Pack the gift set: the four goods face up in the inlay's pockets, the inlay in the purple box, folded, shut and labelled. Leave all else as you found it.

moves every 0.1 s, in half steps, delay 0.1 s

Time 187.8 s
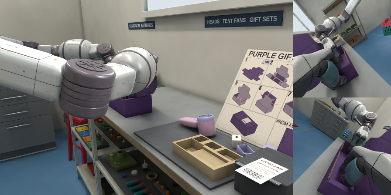C516 R476591534496599509455490588007t518539652i523579655m508555593e464538400 L460585566511598482456521587001t522459653i525433653m509443578e337533620

Rt501497501 L502534502500500504500
Rt502497501 L502540502
Rt503497501 L502540502
Rt504497501 L502540502
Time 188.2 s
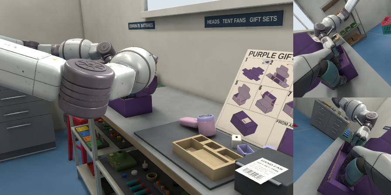C516 R475591534496599510454490588007t517539653i523579655m508555593e464539400 L460586566510598485456518588000t522459653i525434652m509442577e338532620

Rt505497501 L502540502496500502500
hold
Rt506496501
Rt506496502 Lt502476491i503514493
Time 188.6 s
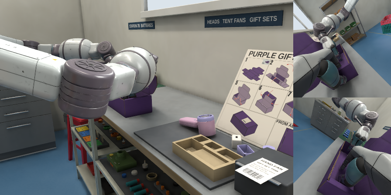C516 R476591535496599510454490588007t518539653i523579655m508555593e464539400 L460586566510598486456517588000t522459653i526435652m509442577e338532620

Rt507496502 Lt501482494i501509496
Rt507496502 Lt501485495i501506497
Rt507496501 Lt500487496i499503498
Rt507496501 Lt500489497i500502499
Lt500490498i500501500
Rt506496501 Li500501500
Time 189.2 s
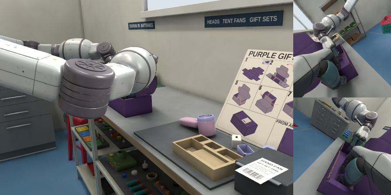C516 R476591535496599510454490588008t522538653i523579655m508555593e464539400 L460586566510598485456517588001t522460652i525434652m509442577e338532620

Rt505496501 Lt500491498i499500500
hold
Rt503496501 Lt500491498i500499500
Lt500493499m500501501
